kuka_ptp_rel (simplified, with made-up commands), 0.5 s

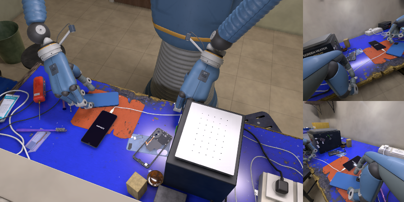R joints 101 54 43 91 -19 -21 -38, 661 -291 36, -23 45 -87, 90 43 -1, 38, tips 27 31 190, 27 119 192, 11 70 120, -18 64 106. L joints 116 7 22 126 11 49 -10, 564 72 19, 3 -26 -97, -100 0 -3, 0, tips 30 -59 176, 33 -88 179, 11 -72 101, -19 -69 90. Torso joints 260. Camera 1190 154 829, -59 -19 -79, -33 94 2

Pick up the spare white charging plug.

R: PTP_REL {A1 -0.06, A2 0.01, A3 0.04, A4 -0.03, A5 0.01, A6 -0.01, A7 -0.04}
R: GRIP(37.5)
L: PTP_REL {A1 1.18, A2 -8.21, A3 4.38, A4 -3.35, A5 10.85, A6 -0.67, A7 0.19}
